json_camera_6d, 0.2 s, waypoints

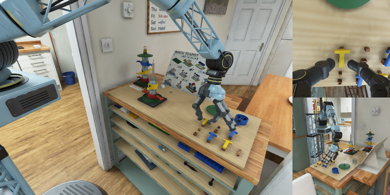R 294 103 694, -9 95 29, 72 26 -64, 26, tips 0 -26 175, 30 119 162, 0 24 178, -30 125 157. Camera 471, 1 -88 -48
{"arm": {"position": [0.294, 0.103, 0.694], "rotation": [0.685, -0.147, 0.714, 0.723, 0.262, -0.640], "gripper": 0.026, "thumb": [0.000, -0.026, 0.175], "index": [0.030, 0.119, 0.162], "middle": [0.000, 0.024, 0.178], "ring": [-0.030, 0.125, 0.157]}}

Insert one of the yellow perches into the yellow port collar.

{"arm": {"position": [0.294, 0.110, 0.698], "rotation": [0.685, -0.148, 0.713, 0.723, 0.261, -0.640], "gripper": 0.026, "thumb": [0.000, -0.026, 0.175], "index": [0.030, 0.124, 0.157], "middle": [0.000, 0.024, 0.178], "ring": [-0.030, 0.125, 0.157]}}
